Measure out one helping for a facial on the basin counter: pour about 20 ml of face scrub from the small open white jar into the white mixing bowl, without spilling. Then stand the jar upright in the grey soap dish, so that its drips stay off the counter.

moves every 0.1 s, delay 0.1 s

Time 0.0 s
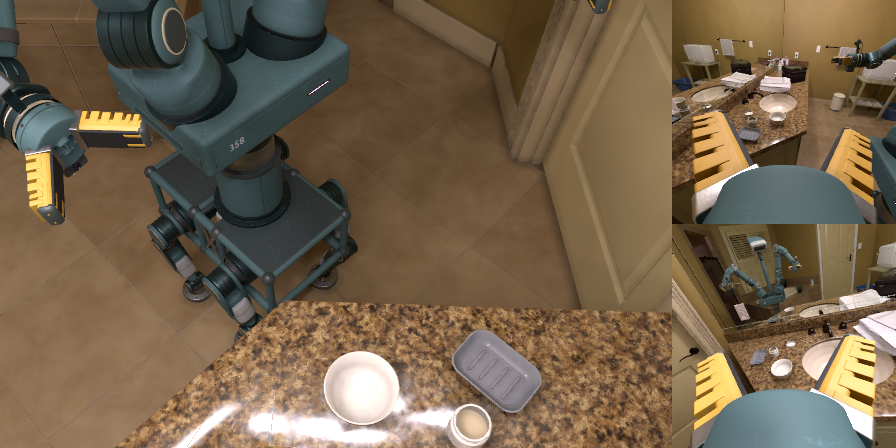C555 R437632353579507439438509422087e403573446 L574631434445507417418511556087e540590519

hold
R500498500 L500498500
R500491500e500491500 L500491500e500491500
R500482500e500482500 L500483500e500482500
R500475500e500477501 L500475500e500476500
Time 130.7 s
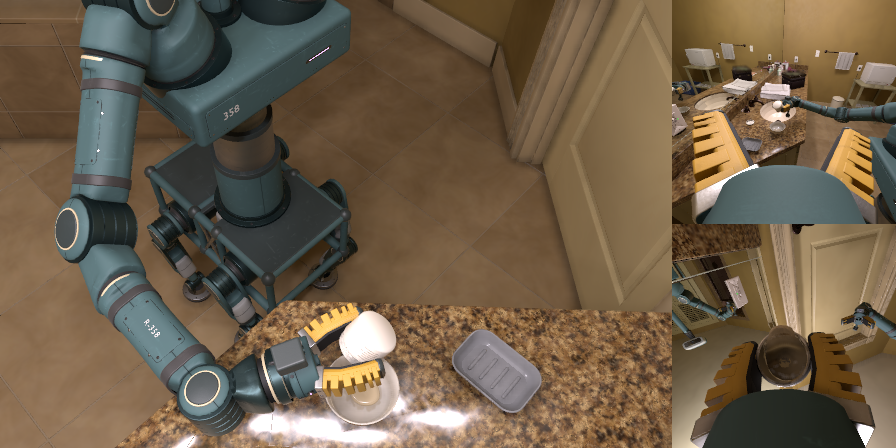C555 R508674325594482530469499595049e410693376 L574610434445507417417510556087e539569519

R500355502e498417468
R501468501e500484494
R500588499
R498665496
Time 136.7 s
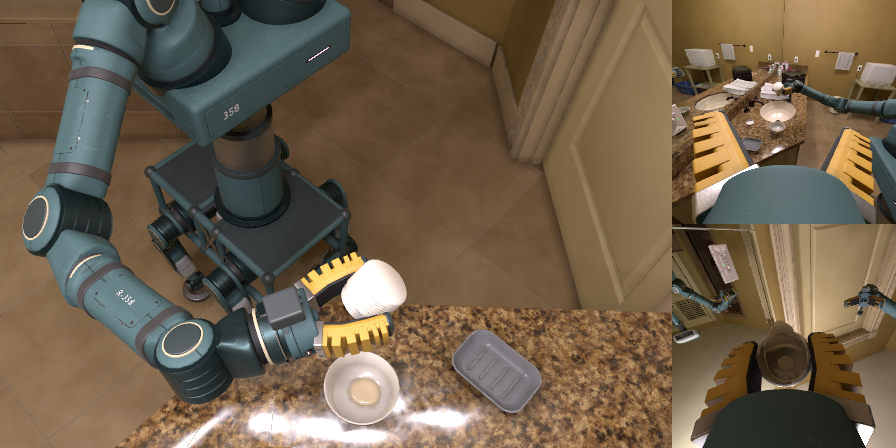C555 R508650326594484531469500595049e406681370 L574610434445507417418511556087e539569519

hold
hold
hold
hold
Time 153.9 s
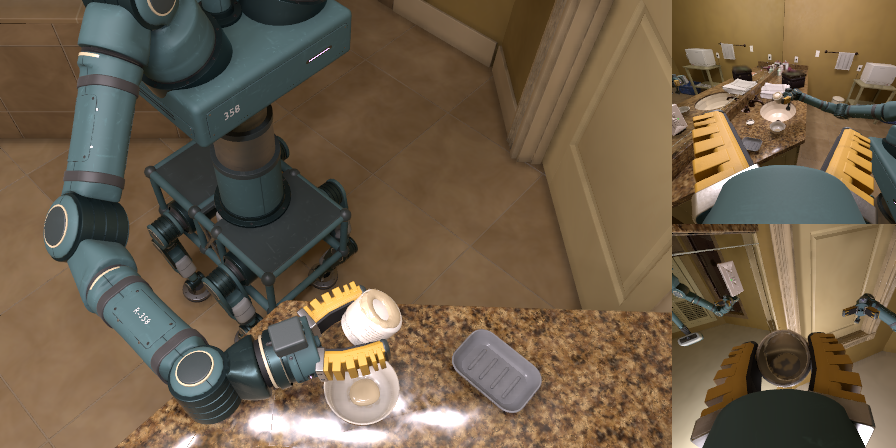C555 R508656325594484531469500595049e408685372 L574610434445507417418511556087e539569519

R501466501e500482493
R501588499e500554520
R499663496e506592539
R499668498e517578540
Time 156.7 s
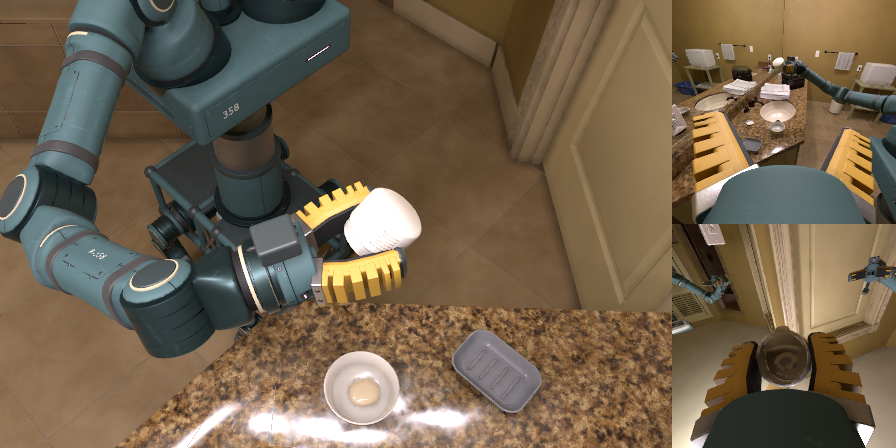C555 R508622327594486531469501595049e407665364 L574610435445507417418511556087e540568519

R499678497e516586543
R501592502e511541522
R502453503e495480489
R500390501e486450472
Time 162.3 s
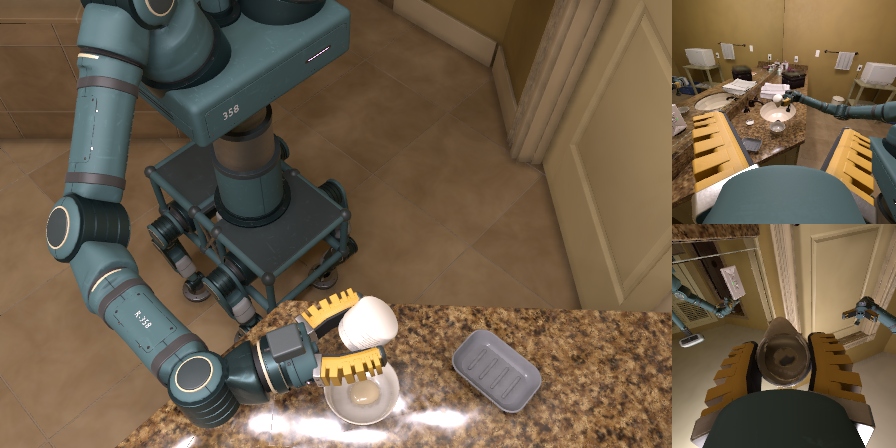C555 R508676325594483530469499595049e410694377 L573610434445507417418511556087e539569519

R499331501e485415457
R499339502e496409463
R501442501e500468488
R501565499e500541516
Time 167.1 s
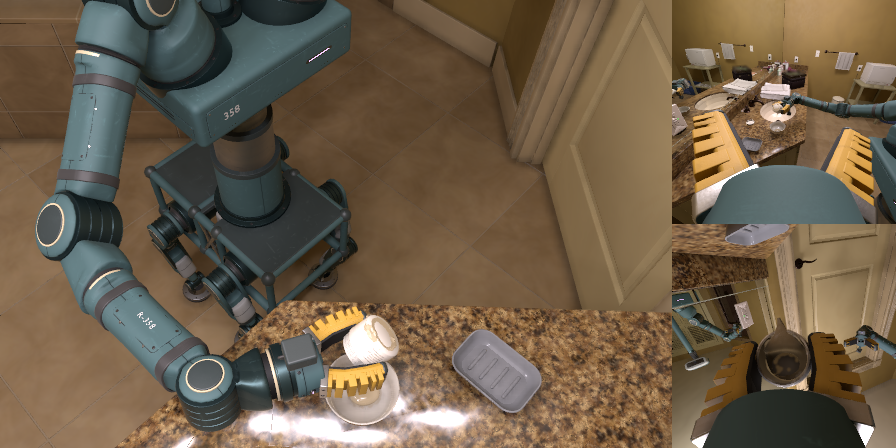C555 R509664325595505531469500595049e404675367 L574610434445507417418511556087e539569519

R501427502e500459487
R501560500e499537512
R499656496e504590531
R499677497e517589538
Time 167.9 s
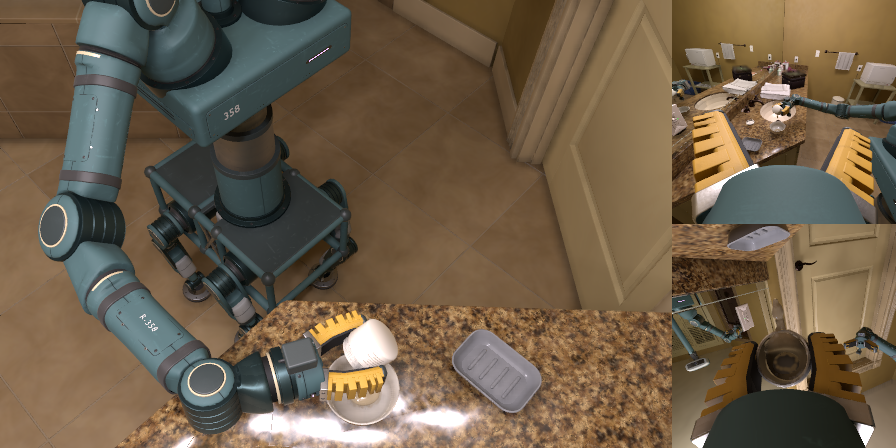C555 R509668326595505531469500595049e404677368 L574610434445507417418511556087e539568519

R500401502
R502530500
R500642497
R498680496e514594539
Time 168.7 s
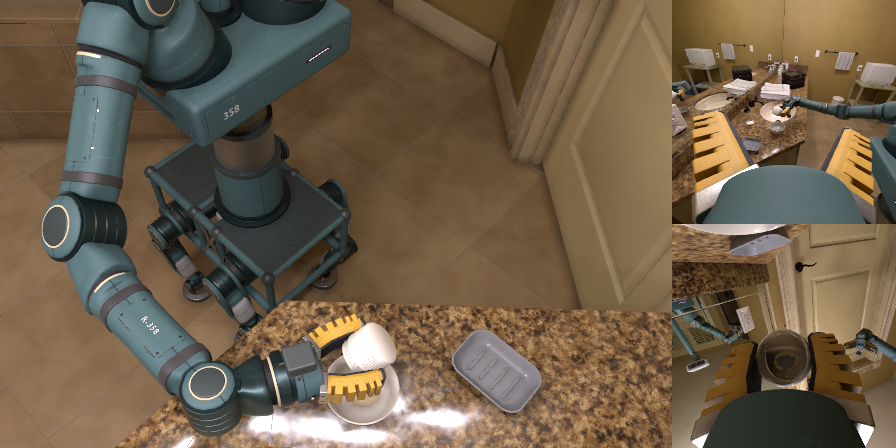C555 R509681326595503531469499595049e406688374 L574610434445507417418510556087e539568519

R500375502
R501505500
R500622497e501571524
R498679496e511597538
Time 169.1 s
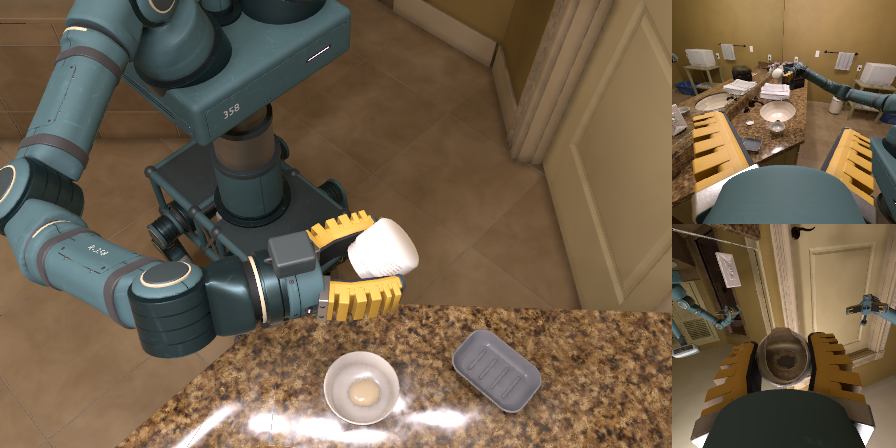C555 R509637327595507531469501595049e404664364 L574610435445507417418511556087e539569519

R500638500e517566531
R502506503e500502501
R501384502e486443473
R499324501e487406461
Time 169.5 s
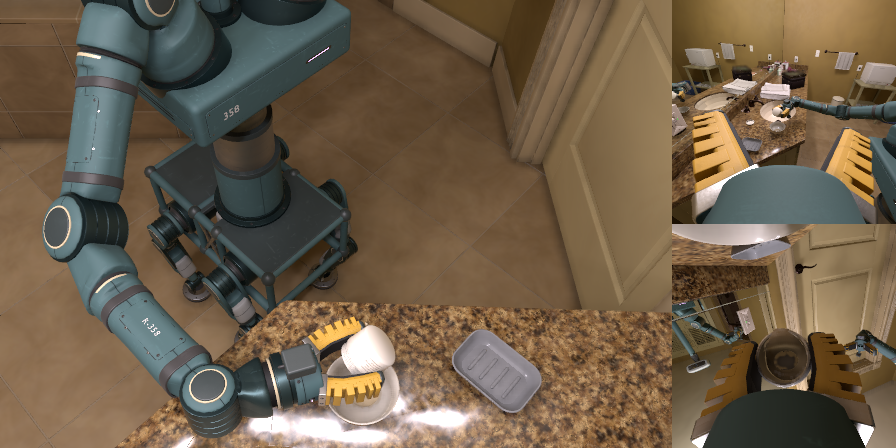C555 R509684326595503531469499595049e407690374 L574610434445507417418510556087e539569519

R499356502e498419473
R501480501e500491497
R501603498e500561520
R499672496e508595536
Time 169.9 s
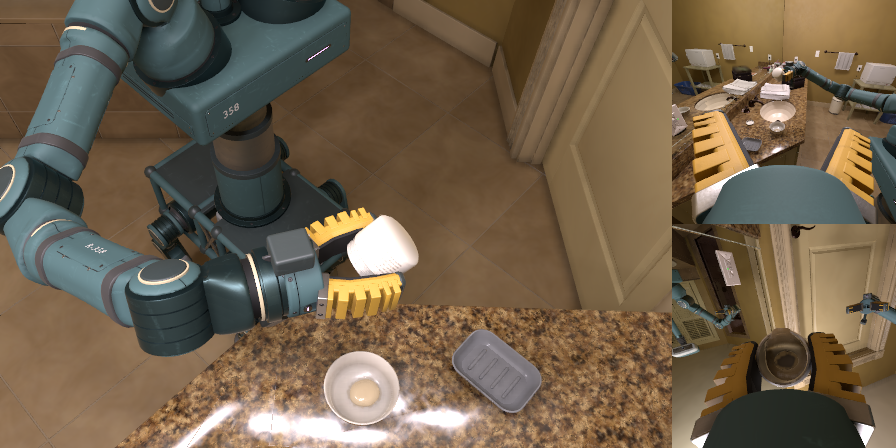C555 R509635327595507531469501595049e404663364 L574610435445507417418511556087e540568519

R499659499e517576535
R501536503e504516508
R501404502e488454478
R499327500e485410461
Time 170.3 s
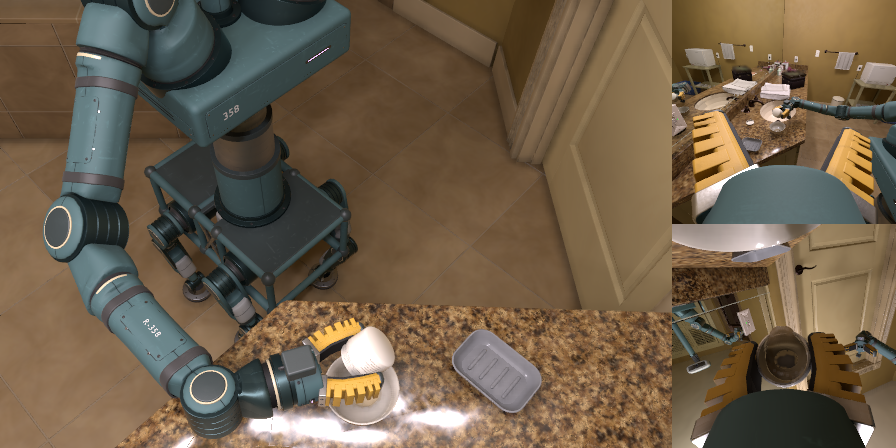C555 R509687326595503531469499595049e408691375 L574610434445507417418510556087e539569519

R499342502e497410469
R500453501e501475491
R501579499e500548516
R499664497e505593534
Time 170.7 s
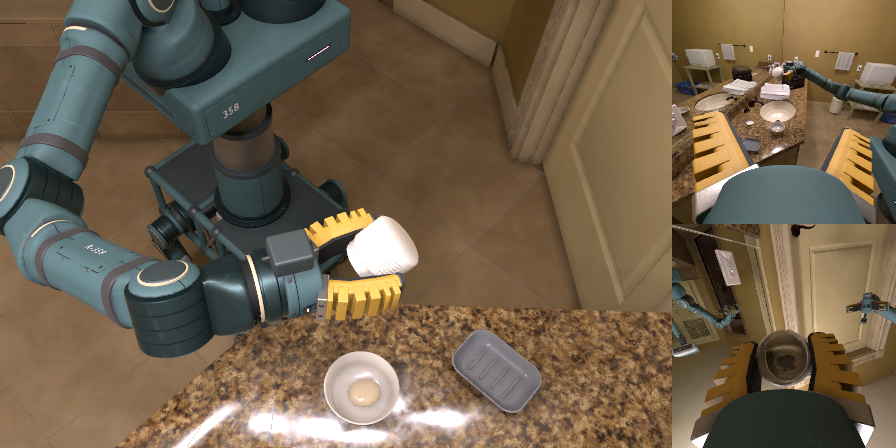C555 R509633327595507531469501595049e404662364 L574610435445507417418511556087e540568519

R499672498e517583537
R500565502e507530514
R502430503e490467484
R500392502e485447475
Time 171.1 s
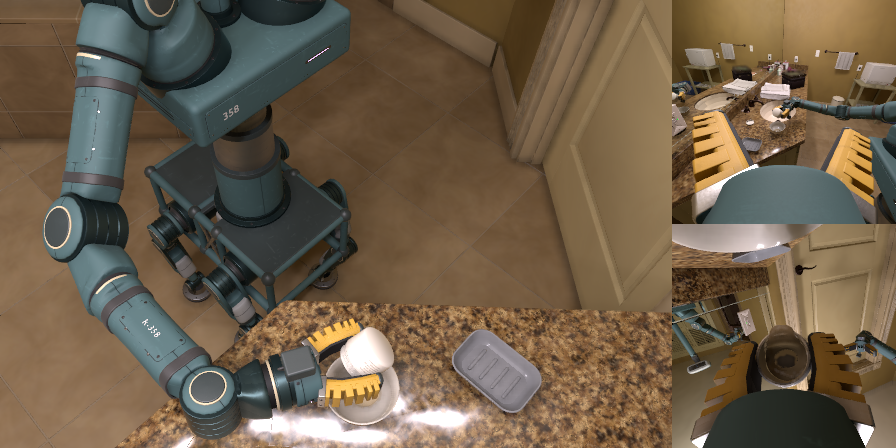C555 R509688326595503531469499595049e408692375 L574610434445507417417510556087e539569519

R499447503
hold
R501502498
hold
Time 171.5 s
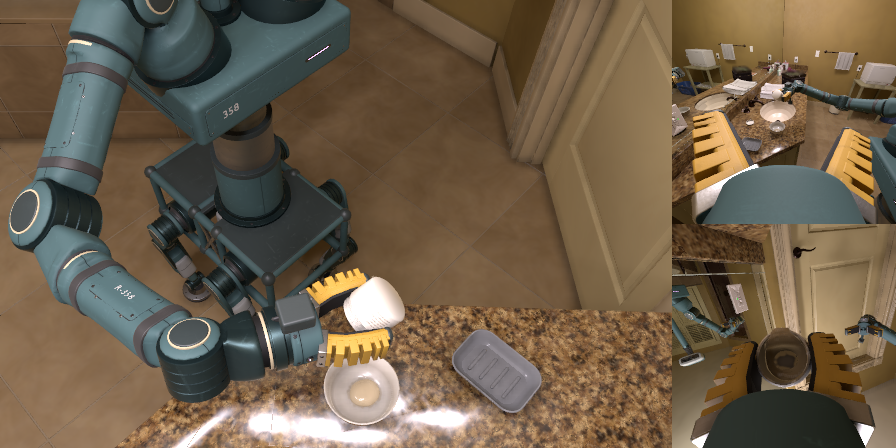C555 R509661326595505531469500595049e404678369 L574610434445507417417510556087e540568519

hold
R499572499
R500622498
R500540500e506521509
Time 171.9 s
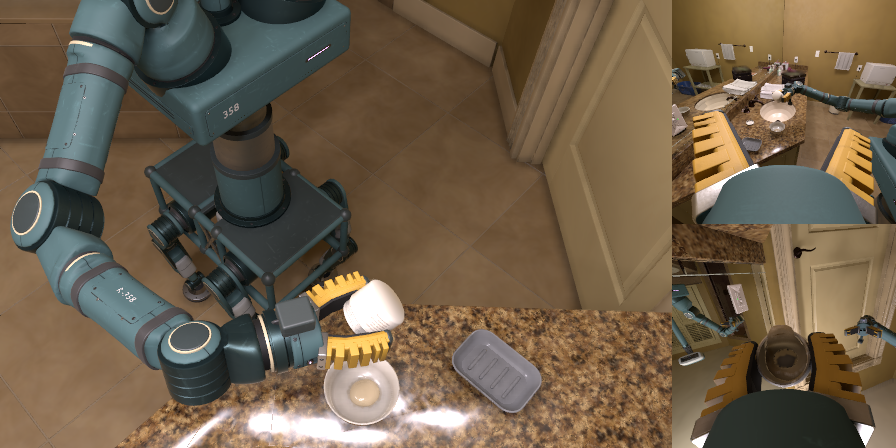C555 R508669326595506531469501595049e405682371 L574610435445507417418511556087e539568519

R501403500e490457479
R499329502e485413463
R500342504e497410469
R501452500e500473491
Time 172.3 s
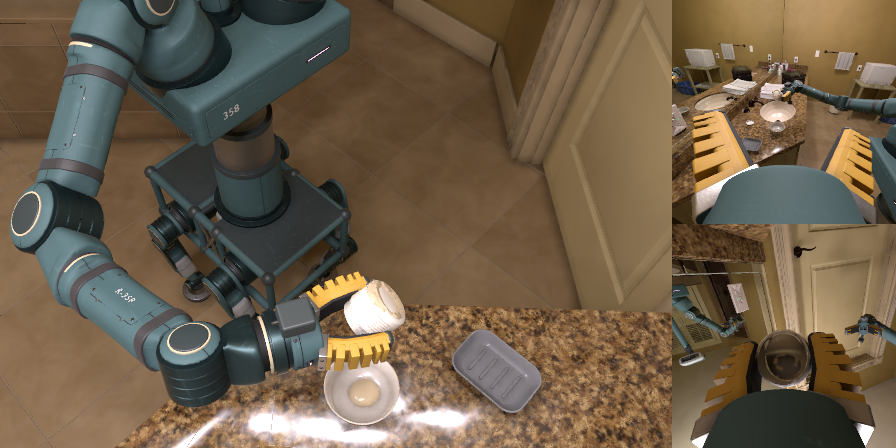C555 R508651326595506531469500595049e404673367 L573610435445507417418511556087e539568519

R501586497e500552517
R498668496e506596534
R499672499e518584538
R501562503e507528514
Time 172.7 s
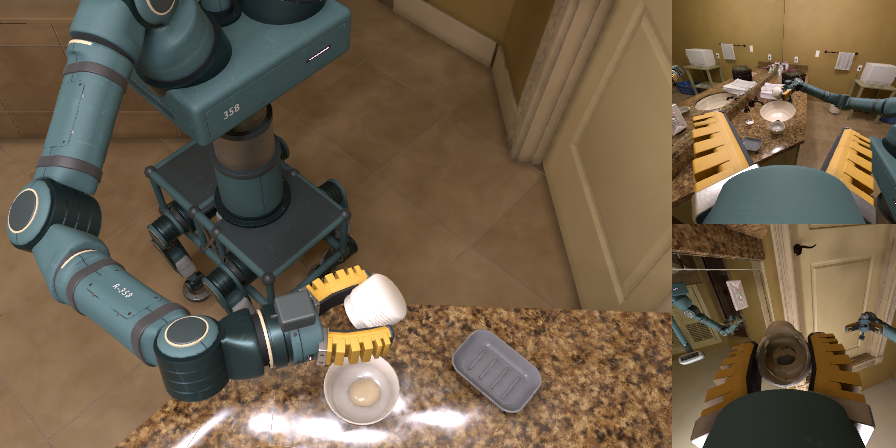C555 R508667325595504531469500595049e405681370 L574610434445507417417511556087e539569519

R502423503e489463482
R499338500e484417462
R498328502e495404465
R500428501e500460487
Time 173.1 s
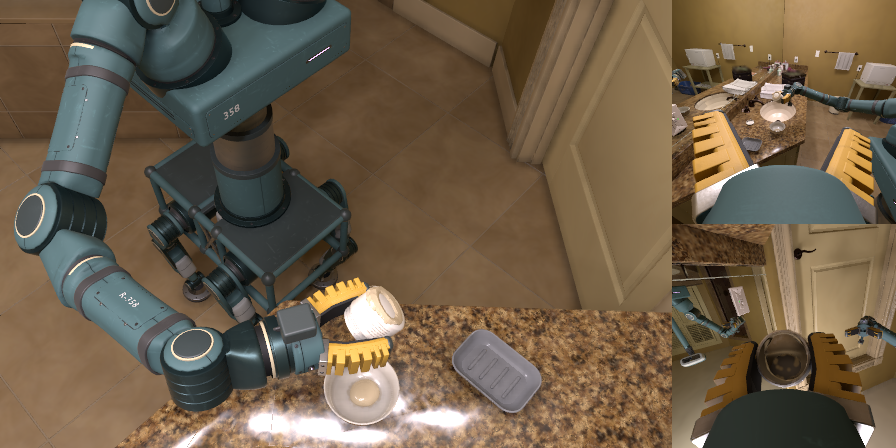C555 R509654326595506531469500595049e404674367 L574610434445507417418511556087e539569519

R501557499e500535512
R500657496e504590532
R499681497e516591539
R501589502
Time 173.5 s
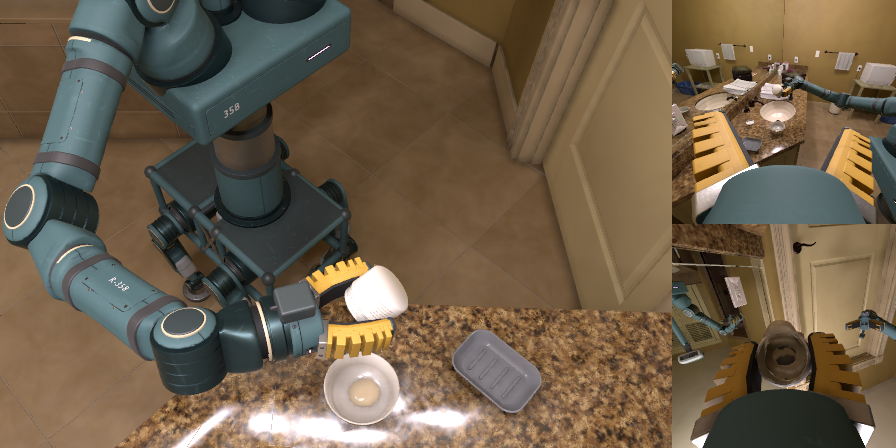C555 R509663326595505531469500595049e405679369 L574610435445507417417511555087e540568519

R501450504
R499348501e484425466
R498322501e494403463
R501402502
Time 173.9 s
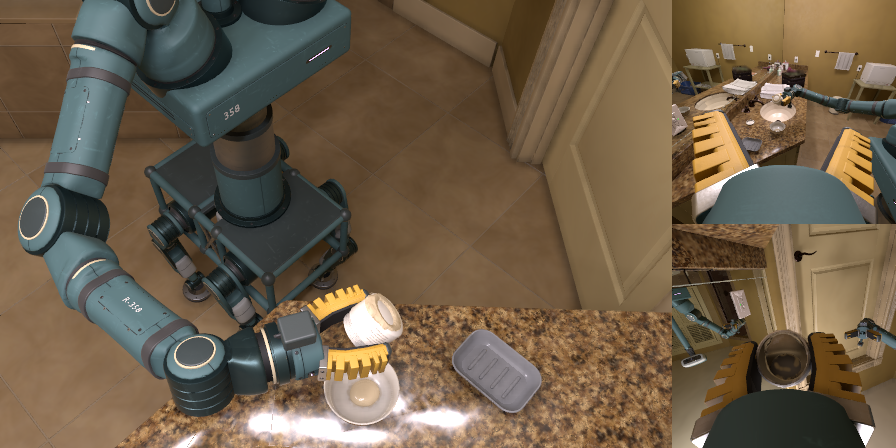C555 R508658326595505531469500595049e404677368 L574610434445507417418511556087e539568519

R502536500
R500640497
R498679496e514594539
R500619501
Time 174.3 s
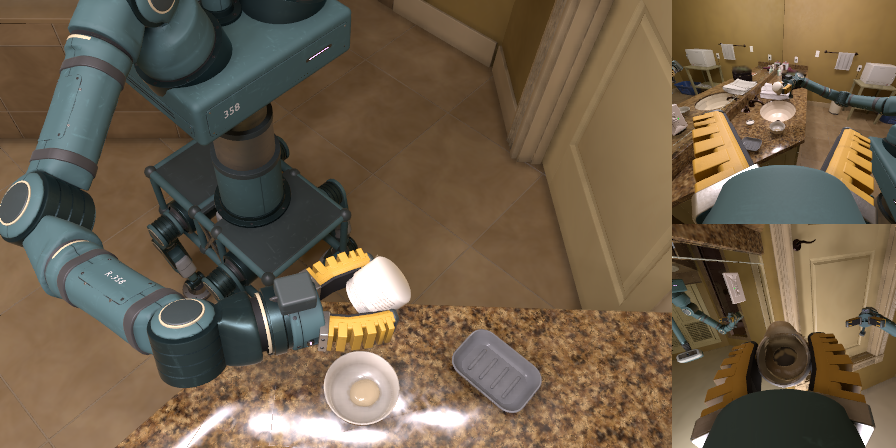C555 R509658326595505531469500595049e404676368 L574610435445507417417511555087e540569519

R502481504
R500364500
R498326501e490405462
R499375502e500432477
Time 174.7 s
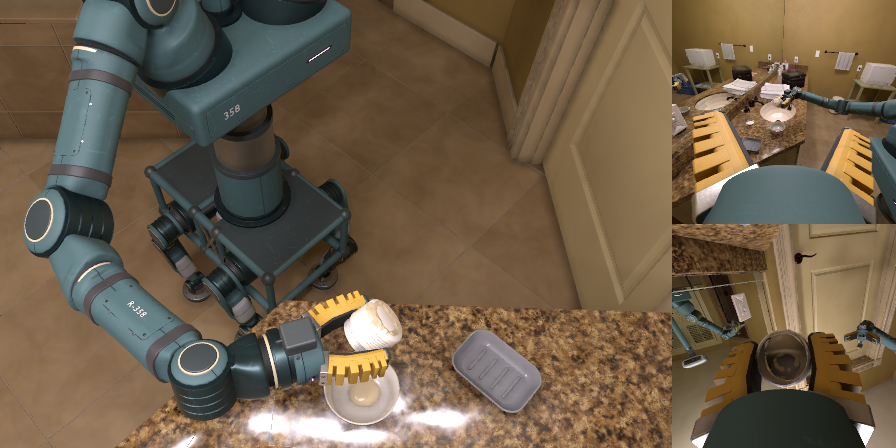C555 R509663326595505531469500595049e404679369 L574610434445507417418511556087e539569519

R502508501e501508502
R501622497e502572524
R498676496e511594537
R499638500e515564531
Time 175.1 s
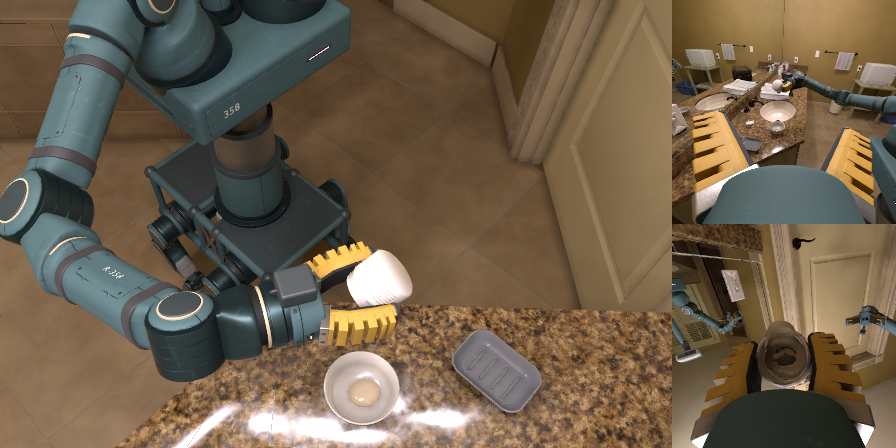C555 R509655326595505531469500595049e404675368 L574610435445507417417511555087e539569519

R501509503e500503502
R501383501e486443473
R499326501e488408461
R499359503e499420472
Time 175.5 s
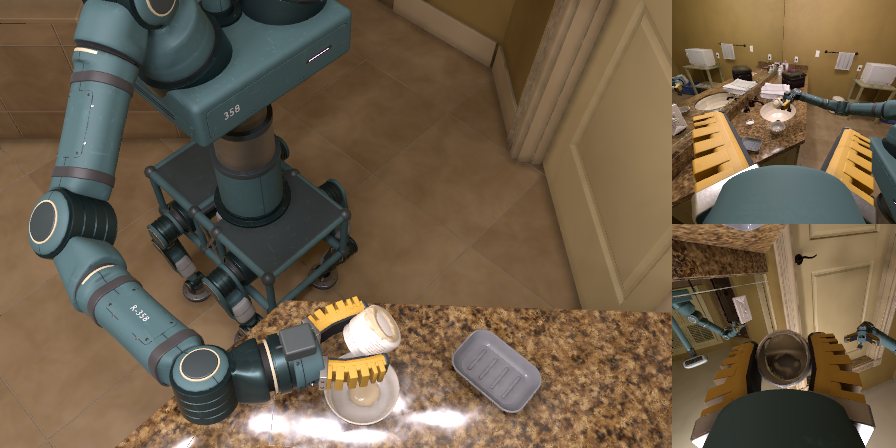C555 R509666325595505531469500595049e405681370 L574610434445507417418511556087e539568519

R501480501e500491497
R501604498e500561520
R499674496e508595536
R499658499e517576535
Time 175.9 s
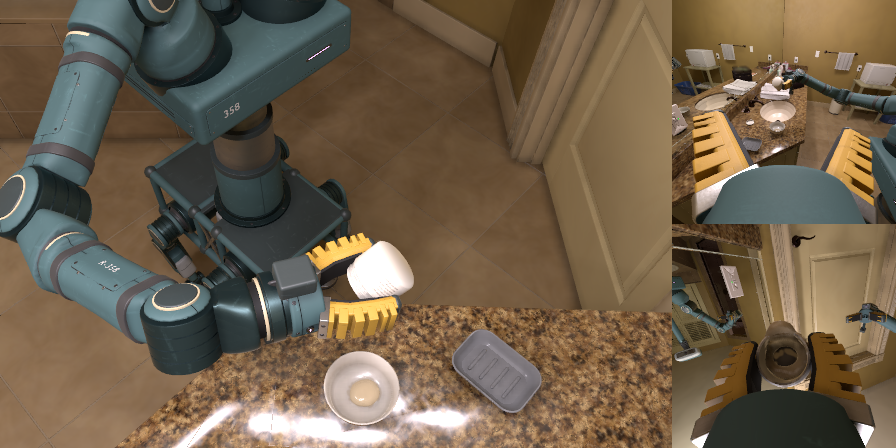C555 R509651326595506531469500595049e404673367 L574610435445507417417511555087e539569519

R501535503e504515508
R501403502e488453477
R499331500e486411461
R499341502e497411469
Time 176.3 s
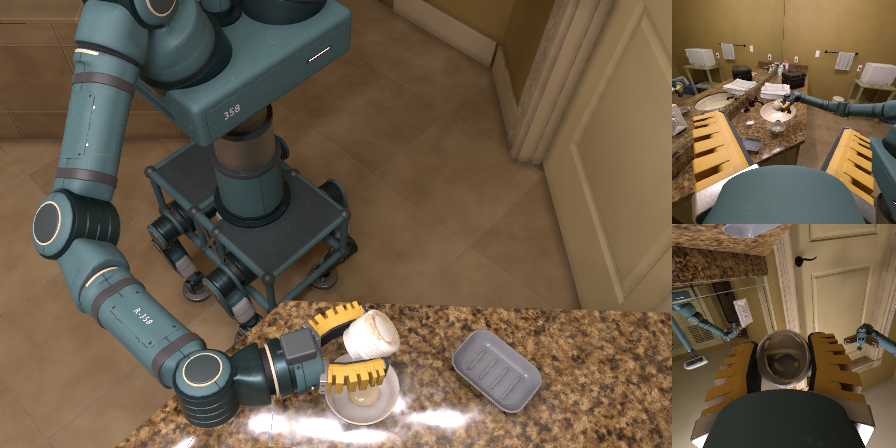C555 R509670326595505531469500595049e405683371 L574610434445507417418511556087e539568519

R501452501e500475492
R501579499e500548516
R499665496e506593534
R499672498e517583537
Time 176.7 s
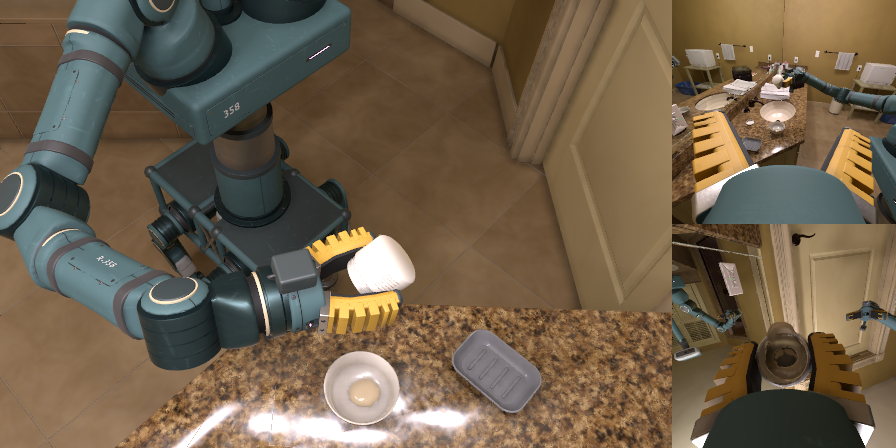C555 R509648326595506531469500595049e404671366 L574610435445507417417511555087e540568519

R501562503e507528514
R501432504e490468484
R499390501e485447474
R498447502
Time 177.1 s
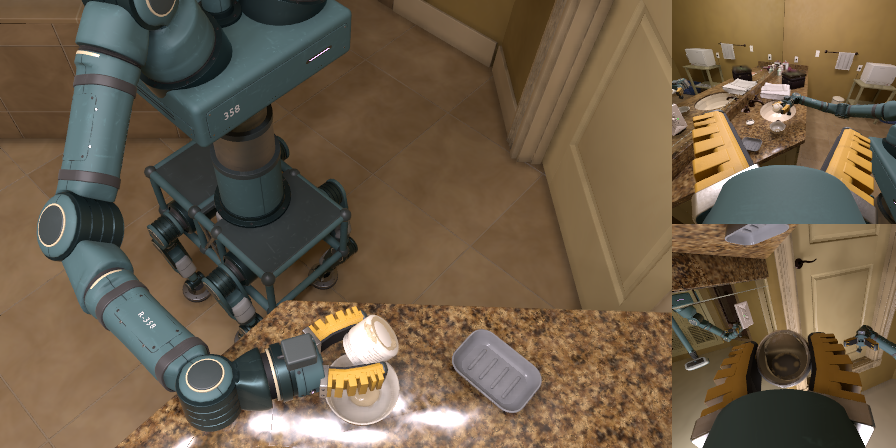C555 R509674326595504531469500595049e406685372 L574610434445507417418511556087e539569519

R501492499
hold
R500500500
hold
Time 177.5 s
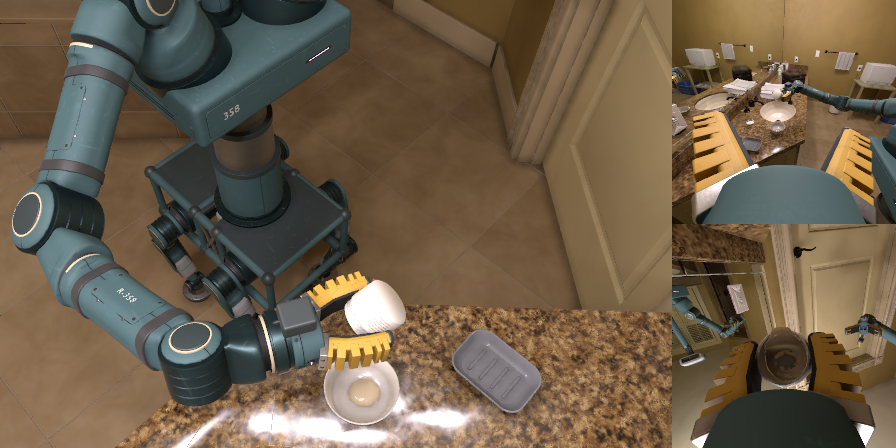C555 R509661326595505531469500595049e404678369 L574610434445507417418510556087e539569519

hold
R500501499
R499500500
hold
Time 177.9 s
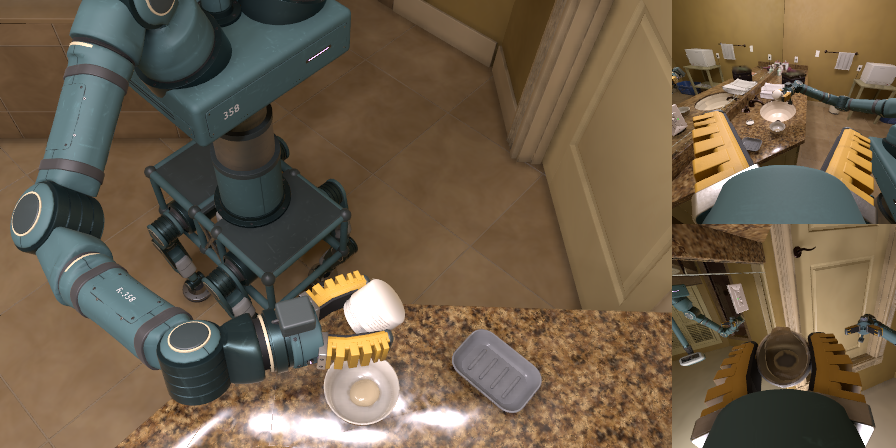C555 R509661326595505531469500595049e404678369 L574610434445507417418511556087e539569519

hold
hold
R501512500
R500572499
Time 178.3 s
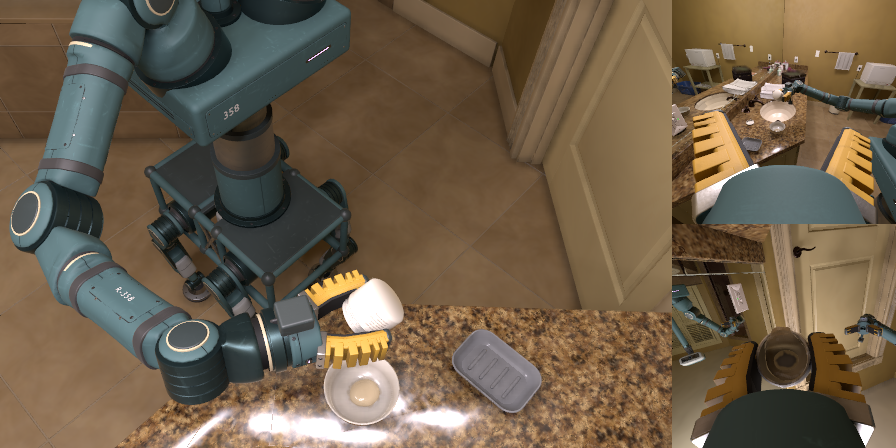C555 R508660326595505531469500595049e404678369 L574610434445507417418511556087e539569519

R500616499
R500535500e505517508
R501403500e489456479
R499329501e487413462
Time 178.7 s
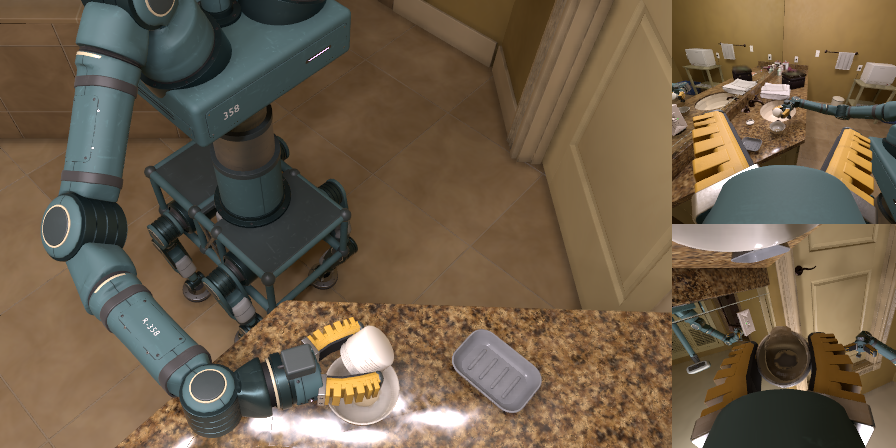C555 R509687326595503531469499595049e407691375 L574611434445507417417510556087e539569519

R499339504e497411469
R501454501e500475492
R501583498e500550516
R499665496e506594534
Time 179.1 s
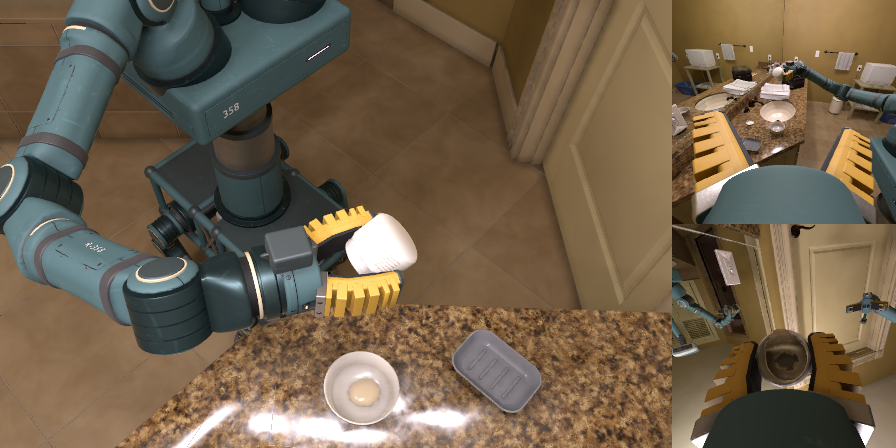C555 R509639327595507531469500595049e404671366 L574610435445507417418511555087e540568519

R499674499e517585538
R501564502e507529515
R501426502e490464483
R499337500e483416463
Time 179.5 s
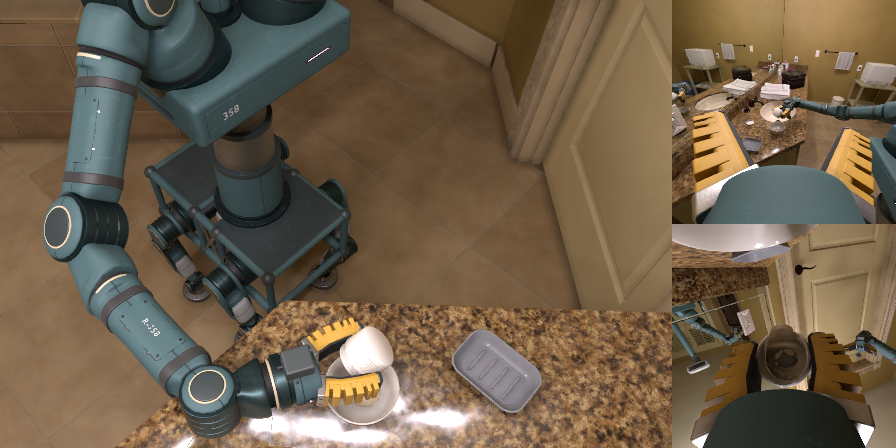C555 R509688326595503531469499595049e408692376 L574610434445507417417511556087e539569519

R498325502e495403464
R501424502
R502561500
R499655496e504590532
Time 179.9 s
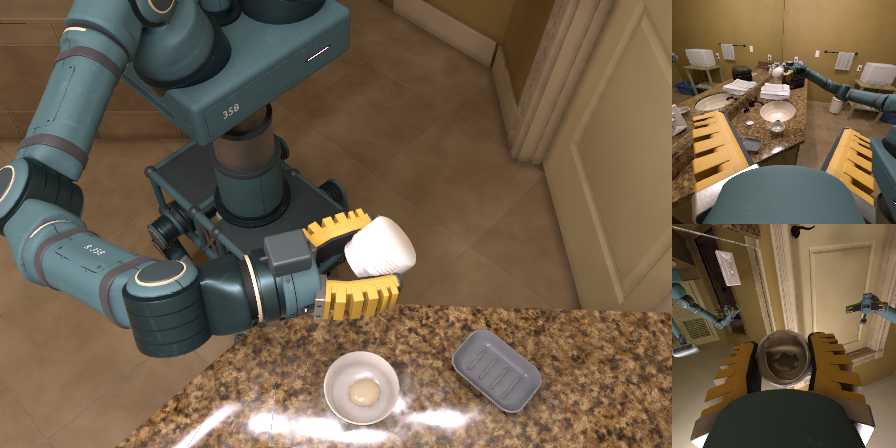C555 R508632327595507531469501595049e404661363 L574610435445507417418511556087e539568519

R498683497e517592540
R501592502e511543521
R502448504e492475488
R499349501e483424465
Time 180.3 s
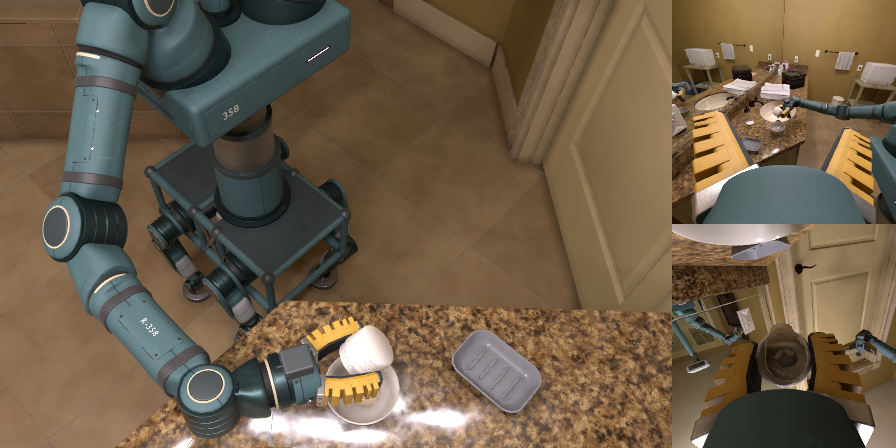C555 R508689326595503531469499595049e408692376 L574610434445507417418510556087e539569519

R498326501e493403463
R500402501e500445481
R502529500e500519506
R500641497e502583529
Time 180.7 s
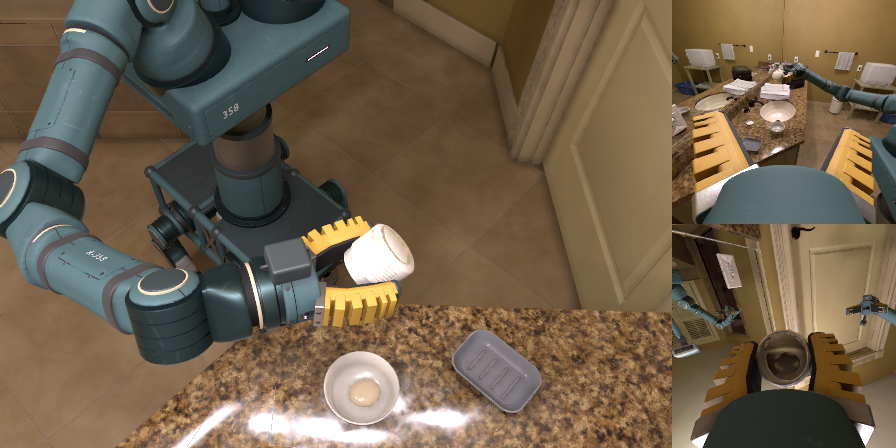C555 R508632327595507531469501595049e404661363 L573610435445507417418511556087e539568519

R498680497e514594539
R500620501
R502482504
R500365501
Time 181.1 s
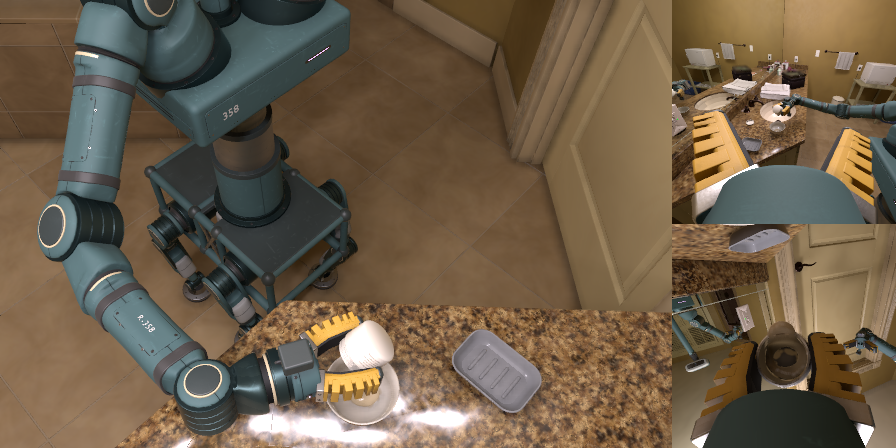C555 R508688326595503531469499595049e408692376 L573610434445507417418511556087e539569519

R498323501e489405462
R500375502e501431476
R502508500e501507502
R500622497e502572524
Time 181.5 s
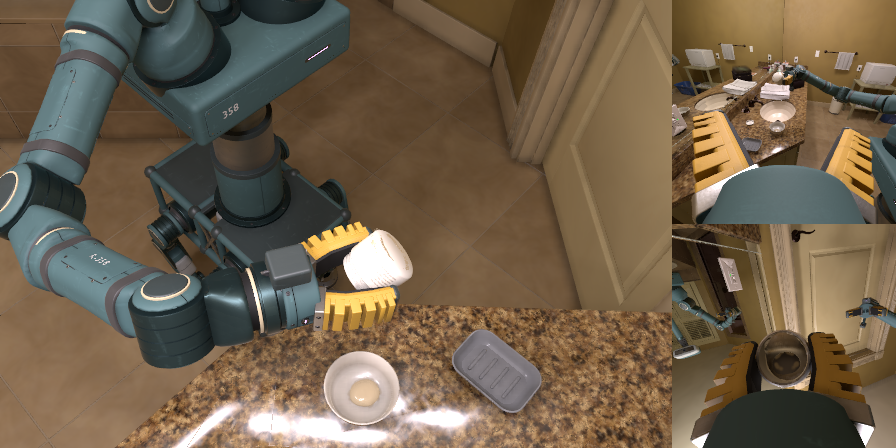C555 R508633327595507531469501595049e404662364 L573610435445507417418511556087e539568519

R498679496e511596538
R500641500e516567531
R502506503e500502501
R501384502e486443473
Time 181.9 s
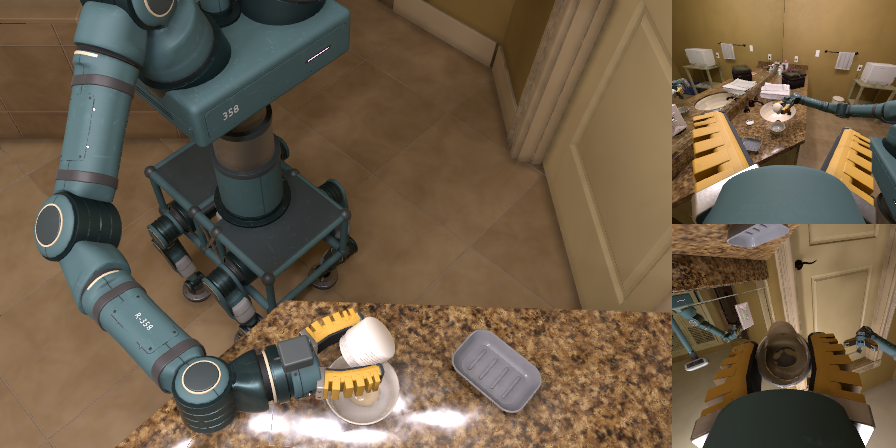C555 R508689326595503531469499595049e407690375 L574610434445507417418511556087e539569519

R498324501e487407461
R499355502e498419472
R501476501e501488495
R501604498e500562521
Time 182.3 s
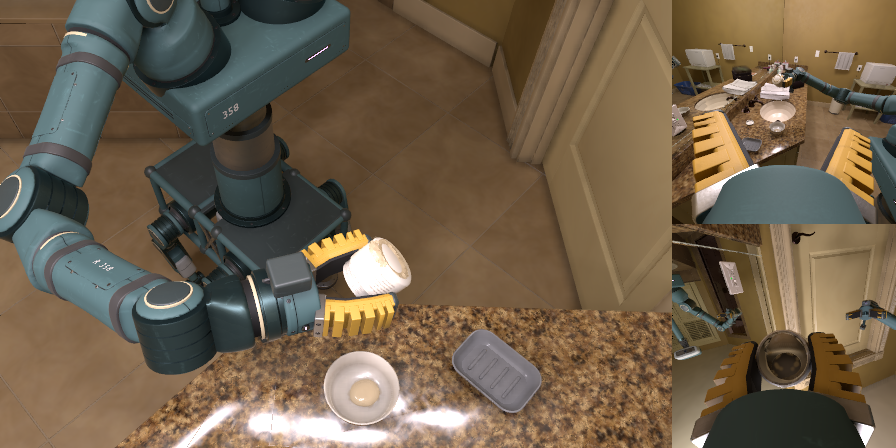C555 R508634326595506531469500595049e404663364 L573610435445507417418511556087e539568519

R499675496e508596537
R499660499e517576535
R501539503e504517509
R501401502e487453477
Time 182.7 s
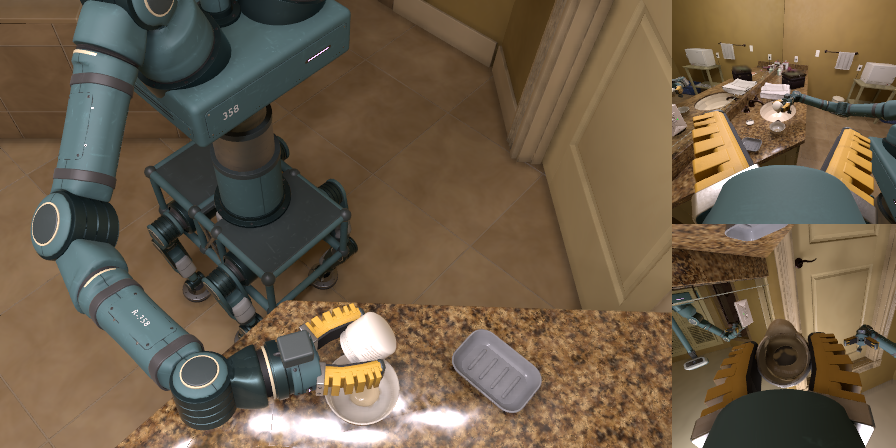C555 R508686325595503531469500595049e407691375 L573610434445507417418511556087e539568519

R499331501e485413462
R499337502e497408467
R501452501e500473491
R501581499e500548516
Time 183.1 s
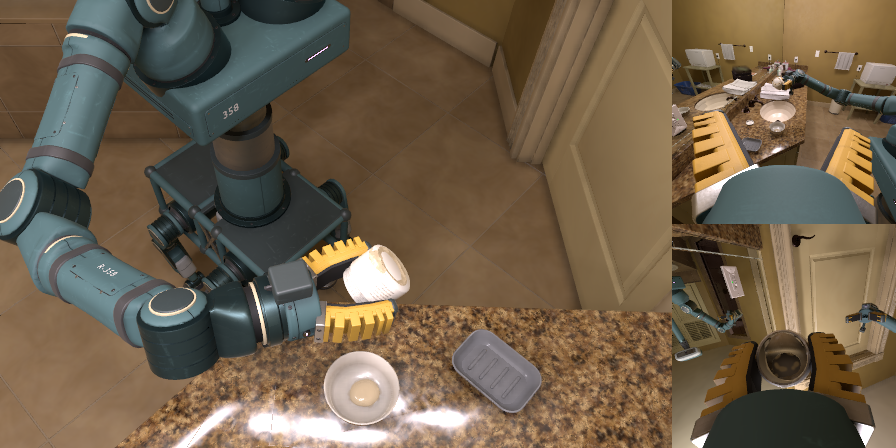C555 R508636326595506531469500595049e404664364 L573610435445507417418511556087e539568519

R499667496e506594534
R499672498e517584538
R501566502e507530515
R501427503e490466483
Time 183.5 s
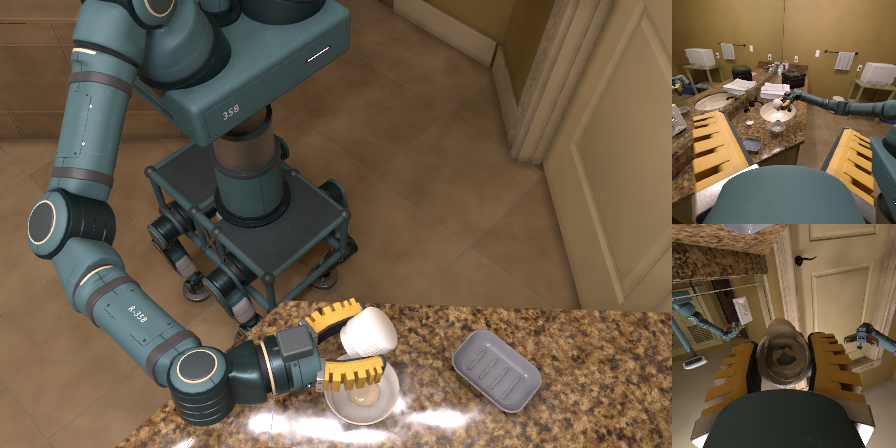C555 R508685325595504531469500595049e407690375 L573610434445507417418511556087e539569519

R499392502
R498446503
R501494499
hold
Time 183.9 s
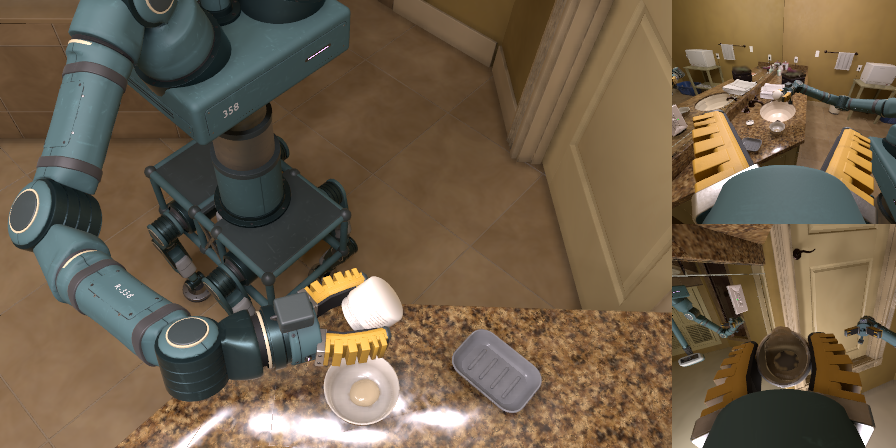C555 R508660327595506531469500595049e404678369 L573610435445507417418511555087e539568519

R500500500
hold
R499501500
R500547498
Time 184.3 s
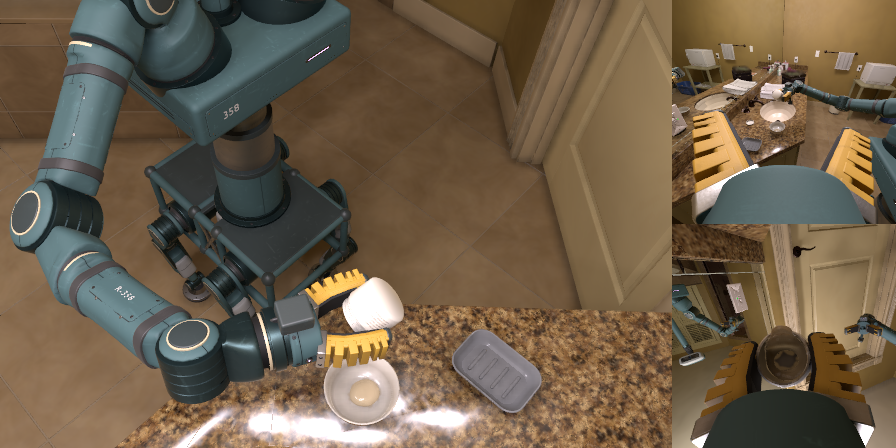C555 R508660327595505531469500595049e404678369 L573610435445507417418511556087e539569519

R500614498
R500578500e511537518
R501449501e495480490
R500348500e485426466
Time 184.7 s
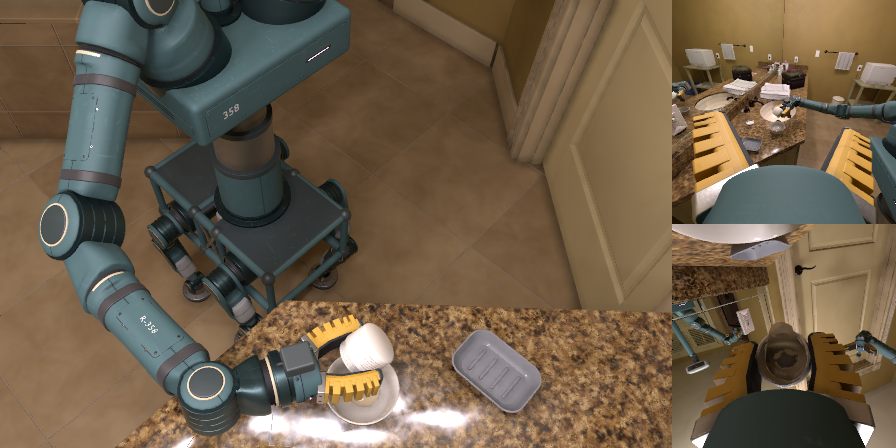C555 R508689326595503531469499595049e407692376 L574610434445507417417511555087e539569519

R499326504e493404463
R500401503
R501533499
R500641495e503582528
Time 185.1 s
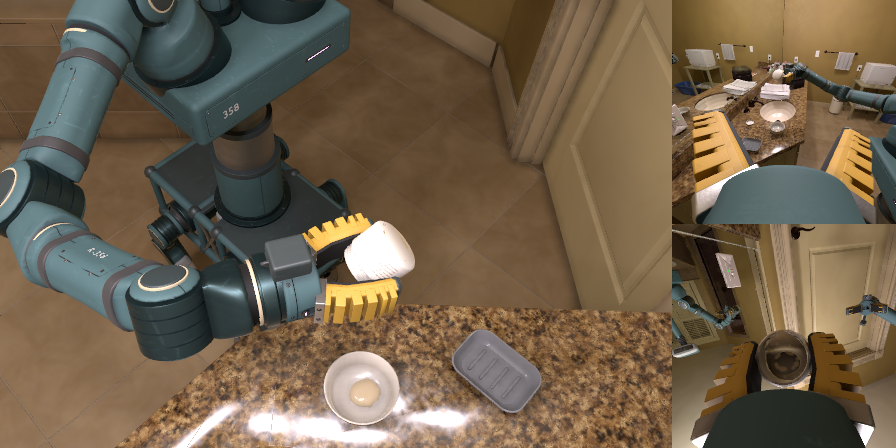C555 R508632327595507531469501595049e404661363 L574610435445507417418511556087e539568519

R499679497e515594539
R500616502
R501478504
R500366500e485433468
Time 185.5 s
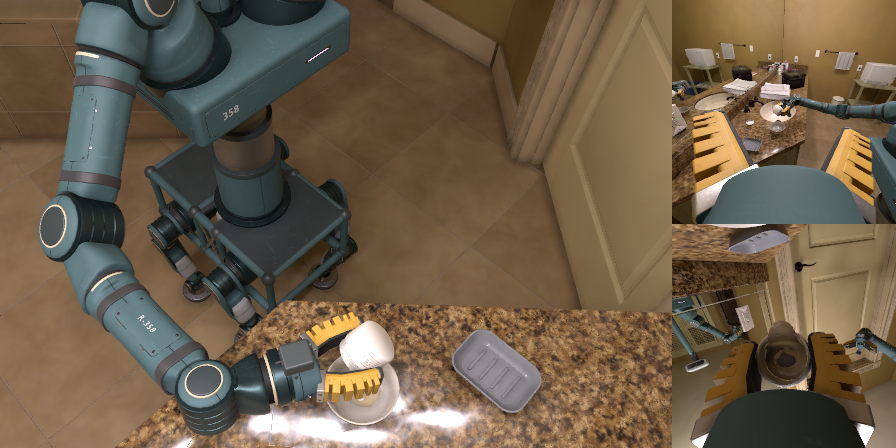C555 R508688326595503531469499595049e408692376 L574610434445507417418511556087e539569519

R499327501e492407462
R500374502
R501507501
R500623497
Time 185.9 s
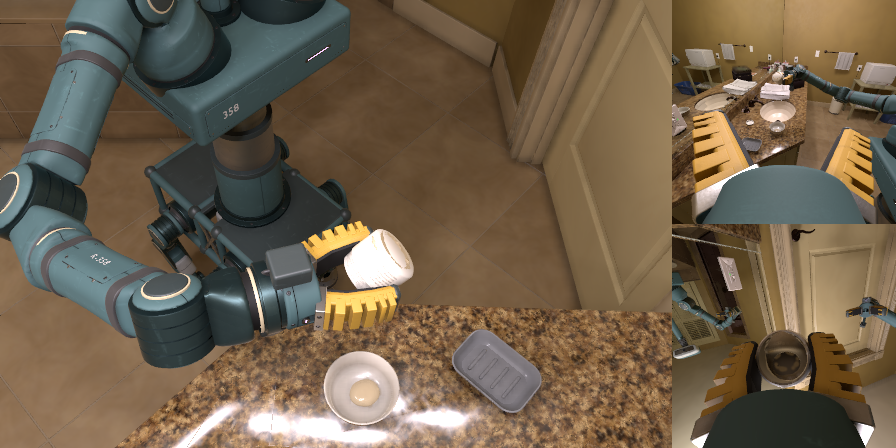C555 R508632327595507531469501595049e404662364 L573610435445507417418511556087e539568519

R499679496e511596538
R500640500e517568532
R502507504e501504502
R500383501e486443473
